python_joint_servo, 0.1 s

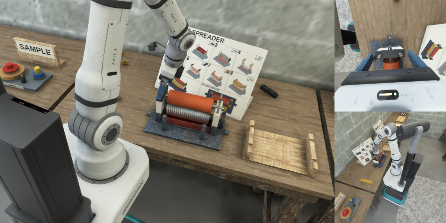R joints 14 11 131 18 44 55, 415 -39 154, -3 22 -97, 99 14 0, 100. Torso joints 506. Base. Camera -356 -367 794, 69 27 -67, 42 -91 6
arm.servo_j([0.242, 0.195, 2.285, 0.306, 0.767, 0.955])
arm.gripper.move(0.100)
torso.move(0.506)
base.move(0.000, 0.000, 0.000)

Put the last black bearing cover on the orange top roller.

arm.servo_j([0.242, 0.190, 2.282, 0.304, 0.775, 0.958])
torso.move(0.531)
